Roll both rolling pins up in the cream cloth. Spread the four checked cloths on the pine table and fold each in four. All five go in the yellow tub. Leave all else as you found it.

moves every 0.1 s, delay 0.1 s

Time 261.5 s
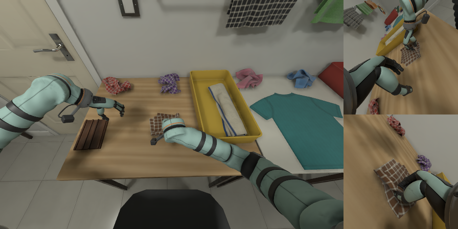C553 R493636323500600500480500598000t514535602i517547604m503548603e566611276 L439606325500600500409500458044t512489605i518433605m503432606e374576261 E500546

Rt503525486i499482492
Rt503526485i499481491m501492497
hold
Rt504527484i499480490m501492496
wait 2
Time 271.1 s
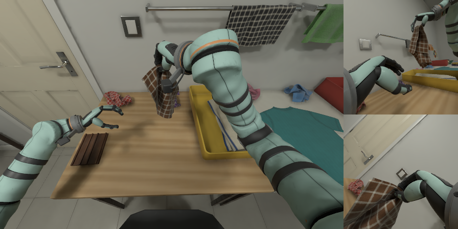C548 R490548339470582549458443570000t514535603i517547605m505544604e561582299 L447595327585553505468558425038t513486605i518435605m504436606e383604241 E500540

R496496496500505500500 L504493500498495485500m500501500
R496497497501504500500 L505493500498495485500i500501500
R496497498501504500500 L505494500498494486500
R496496497500505500500 L505493500498494486500t500499500
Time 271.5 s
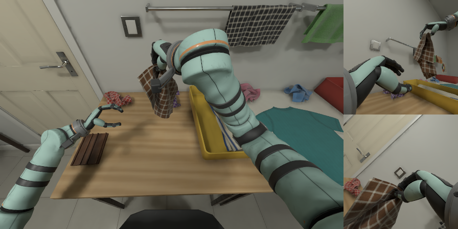C548 R488547338474582552464442573000t514535603i517547605m505544604e557580300 L449591328595530512491560421037t513485605i518436605m504436606e390612237 E500540

R496496497500505500500 L505493500498494486500m500501500
R496497497500505500500 L505494500498494486500i500501500
R496497497500505500500e495493503 L505494500498494485500
R496496497500504500500e499490504 L505493499497494485500t500499500
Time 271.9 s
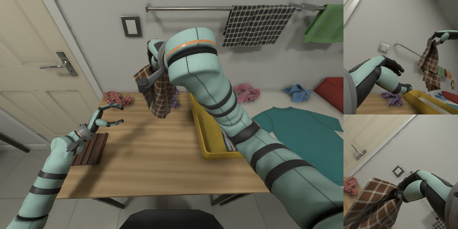C548 R485546338479582553469443576000t514535603i517547605m505544604e552579300 L451588329597509520512557419035t513485605i518437605m504437606e398618233 E500540

R497496497500504500500e498490503 L506493499497494486500i500501500
R496496497500505500500e497491503 L506493500498494486500
R496497497500505500500e496492503 L505493500498495485500m500501500
R496497497500505500500e497492503 L505494500498495485500t500499500
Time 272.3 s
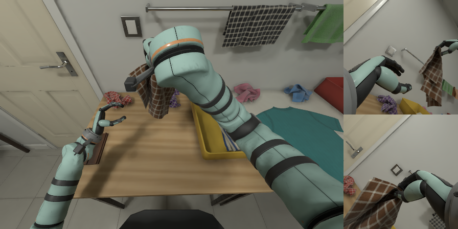C548 R483545337483582554475443578000t514535603i517547605m505544604e550575302 L452585329595488529531548418034t513484605i518438605m504437606e408624230 E500540

R496496497500504500500e495492502 L506493500498494486500i500501500
R496496497500504500500e494493501 L507493500498494486500
R496497497500505500500e494492501 L507493499498494486500m500501500
R496496497501505501500e495492502 L506493499498494486500t500499500
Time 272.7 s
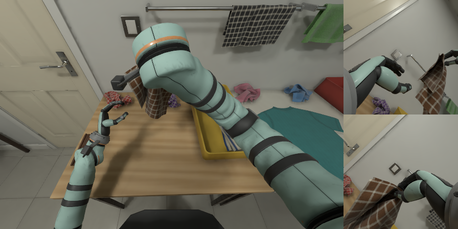C548 R481544336487582555480443580000t514535603i517547605m505544604e547571303 L454582330587469538548536420033t513484605i518439605m504438606e420628227 E500540

R496496497501504501500e495493502 L506493500498494486500
R497497498500504500500e496493501 L505494500498495488500
Re498493501 L504495500499497492500
R500498498500501500500 L502497499500499496500
